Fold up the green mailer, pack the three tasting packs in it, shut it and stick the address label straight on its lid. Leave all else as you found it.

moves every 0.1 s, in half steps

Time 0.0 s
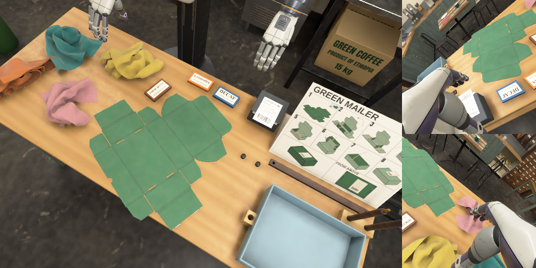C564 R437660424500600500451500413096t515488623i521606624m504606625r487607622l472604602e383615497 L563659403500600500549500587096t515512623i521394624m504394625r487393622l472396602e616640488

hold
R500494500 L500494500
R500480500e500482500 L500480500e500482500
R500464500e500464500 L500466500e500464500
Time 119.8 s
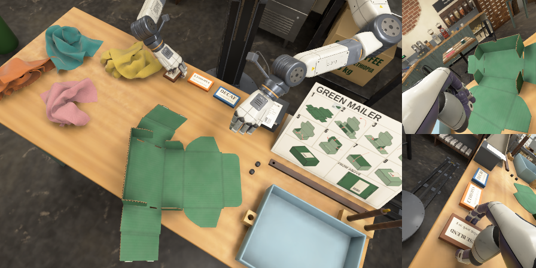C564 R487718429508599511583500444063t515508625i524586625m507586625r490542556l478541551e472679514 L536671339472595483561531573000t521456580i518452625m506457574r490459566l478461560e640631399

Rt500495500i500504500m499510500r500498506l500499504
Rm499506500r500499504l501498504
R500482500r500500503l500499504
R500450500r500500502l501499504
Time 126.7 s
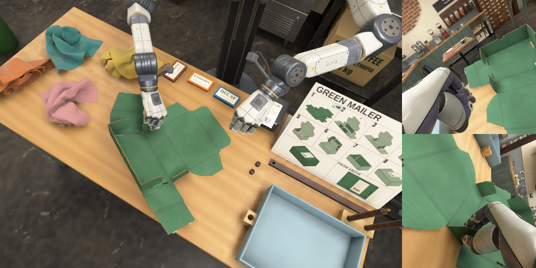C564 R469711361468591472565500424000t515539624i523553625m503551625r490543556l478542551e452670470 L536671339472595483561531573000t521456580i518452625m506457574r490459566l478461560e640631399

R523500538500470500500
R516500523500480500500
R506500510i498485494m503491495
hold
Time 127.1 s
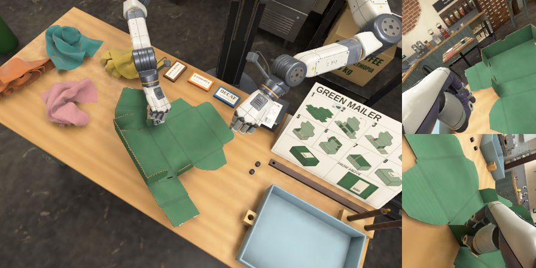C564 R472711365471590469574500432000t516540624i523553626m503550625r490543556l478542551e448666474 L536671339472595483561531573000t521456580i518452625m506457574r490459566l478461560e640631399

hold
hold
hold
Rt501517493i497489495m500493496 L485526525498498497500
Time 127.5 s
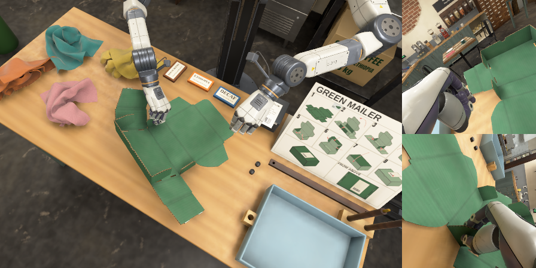C564 R472711365471591469574500432000t516539624i524553626m505550625r490543556l478542551e448666474 L536671339473595483560531573000t521456580i518452625m506457574r490459566l478461560e640631399

R503498501t500506498i499496499m500497499 L469552549494498494500
R506480506t500499500i500501500m500501500 L457570552494500494500
R510462513t500497500i500503500m500503500 L453574538e461546509
R515452517t500495500i501507501m500505500 L451576527499504498500
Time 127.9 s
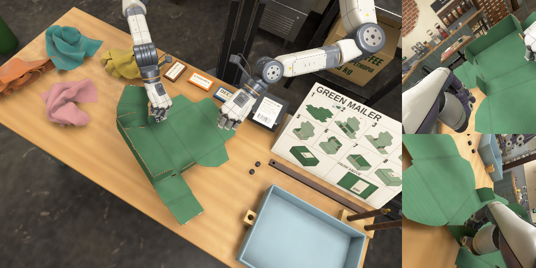C564 R474706367471591469574500432003t516537624i524556626m504553625r490543556l478542551e447665475 L527685349476595480561531573000t521456580i518452625m506457574r490459566l478461560e634640400

R511450514502500499500t499485500i500517500m500516500r500498504l500500503 L450576526500506500500
R488444496505504492500t499487500i499513499m501514500l500499503 L450578526501508502500
R460440473510510485500t500493500i499507498r500498507l501498506 L450576526502508503500
R447438462512514481500m501504500l500499503 L450576526502508503500
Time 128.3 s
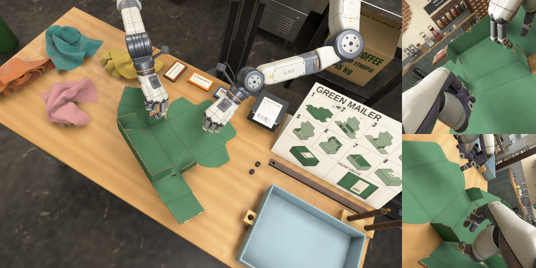C564 R470694365476594474570498429029t515524624i524569625m505567625r490540562l479540556e443661472 L516702354474595483565531569000t521456580i518452625m506457574r490459566l478461560e624649404

R446436460512514481500m501501500r500500504l500500503 L453572526502508503500
R447436462512512481500r500500502l500500502 L471544518e472518512
R448434464512512481500t500501500r500500502 Le489502502
R448436464513512483500r500500502
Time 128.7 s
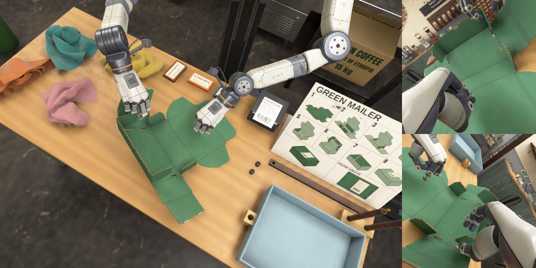C564 R459681358488598484563495422028t515525624i524569625m506568625r490540565l478540558e442655462 L511709358472595484567531568000t521456580i518452625m506457574r490459566l478461560e618654407

R450442464511512484500l500500501
R469464479505508490500
R489488493 L500500500
Rl501499501
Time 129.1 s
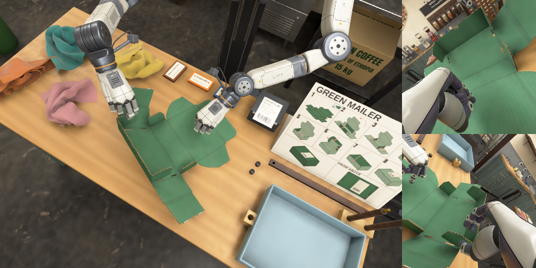C564 R453674354494599488559494419028t515526624i524569625m506568625r490540566l478540559e442652455 L511709357472595484567531568000t521456580i518452625m506457574r490459566l478461560e618654407

hold
hold
R505502497 L505502497 B500499499
R509500492 L511502496 B499498497
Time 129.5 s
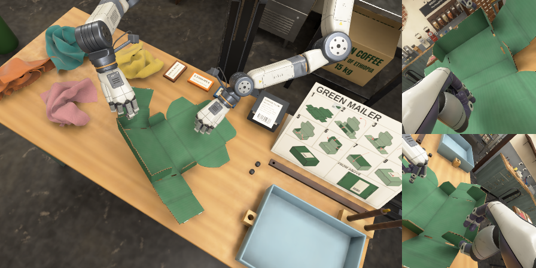C564 R454675354493599488559494419028t515526624i524569625m506568625r490540566l479539560e442652455 L511709357472595484567531568000t521456580i518452625m506457574r490459566l478461560e618654407

R516500488500498500500 L516500492500498500500 B498497495
R524500486500496500500 L523498491500496500500 B497495494
R530500480500496500500 L528500488 B497494492
R537500476500496500500 L537500484500496500500 B496492490
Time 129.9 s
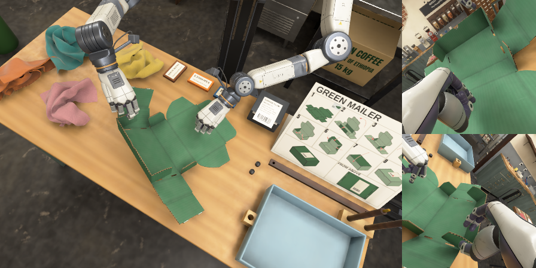C564 R454675354493599488559494420028t515526624i524569625m506568625r490540566l479539560e442653454 L512709357472595484567531567000t521456580i518452625m506457574r490459566l478461560e619654407

R542500472500496500500 L541500480500494500500 B496491488
R550500470500494500500 L549500480502494499500 B495490487
R552500466500494500500 L550500479500494500500 B494489485
R560500464500494500500 L558500476500494500500 B494488484
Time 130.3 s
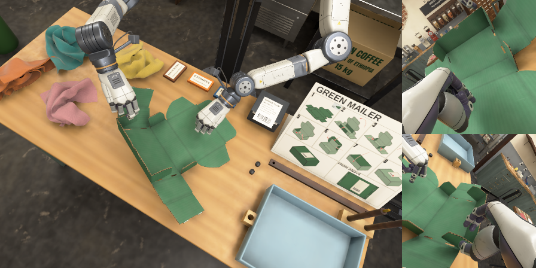C564 R454675354493599489559495419028t515526624i524569625m506568625r490540566l479539560e440654454 L512709357472595484566531568000t521456580i518452625m506457574r490459566l478461560e619654407

R563500462500494500500 L563500476500494500500e548492499 B494487483
R566500458500492500500 L566500474500492500500e551490499 B494486482
R570500458500492500500 L569500475500492500500 B494485481
R573500458500492500500 L571500474500492500500 B494485480
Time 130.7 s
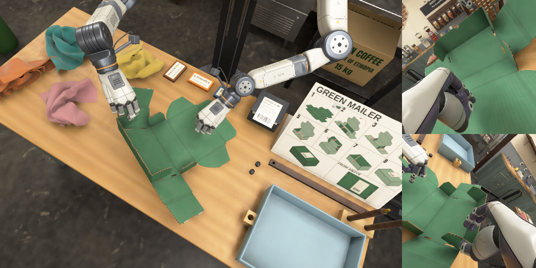C564 R454675354493599489559495420028t515526624i524569625m506568625r490540566l479539560e439654453 L512709357472595484567531568000t521456580i518452625m506457574r490459566l478461560e619653407

R573500458500492500500 L572500473500492500500 B494485480
R575498457500492500500 L573500474500492500500 B494484480
R576500456500492500500 L575500473500492500500 B494484480
R576500459500492500500 L573502474500492500500 B494484480
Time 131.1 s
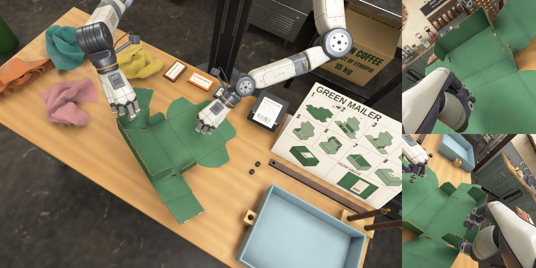C564 R455675354493599489559495420028t515526624i524569625m506568625r490540566l479539560e438654453 L512709357472595484566531568000t521456580i518452625m506457574r490459566l478461560e618652408

R574500460498492501500 L573502477500492500500e552484506 B495484480
R572500461498492501500 L571500478502492499500e551482507 B496484481
R571500462500492500500 L568500477502492499500e547486509 B496485482
R567500464499492498500 L565500480500494500500e546490510 B496486482
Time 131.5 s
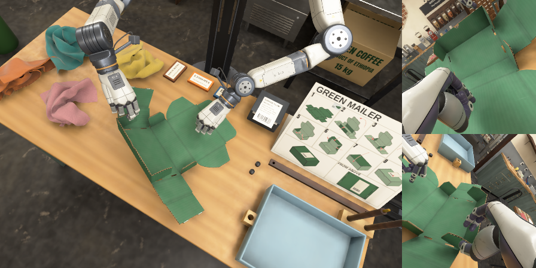C564 R455675353493599489559495420028t515526624i524569625m506568625r490540566l479539560e437652454 L512709357472595484567531568000t521456580i518452625m506457574r490459566l478461560e617649409

R565500468500494500500 L561500482500494500500 B496487483
R557500470500494500500 L557500482500494500500 B497488485
R552498473500494500500 L550500486500494500500 B498489487
R548500475500494500500 L547502485500494500500 B497490488
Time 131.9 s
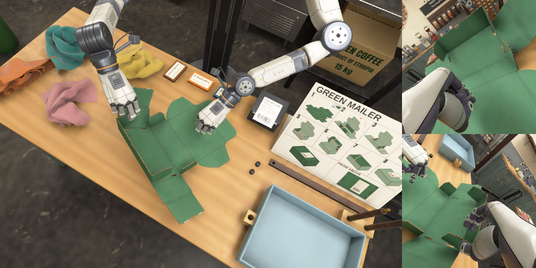C564 R455675354493599489559495420028t515526624i524569625m506568625r490540566l479539560e437651454 L512709357472595484567531568000t521456580i518452625m506457574r490459566l478461560e616648410

R540500478 L541500487 B498491489
R535500484498498501500 L534498491500496500500 B499492491
R527500486500498500500 L525500492 B499494493
R520502490500498500500 L519502493500498500500 B499496494
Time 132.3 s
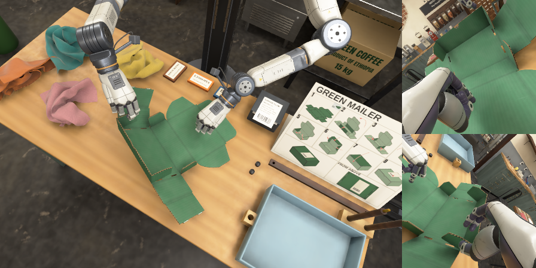C564 R454675354493599489559495419028t515526624i524569625m506568625r490540566l479539560e436650455 L512709357473595484567531568000t521456580i518452625m506457574r490459566l478461560e615647411

R515500493 L513500494 B499497496
R508500498500498500500
hold
L500500500
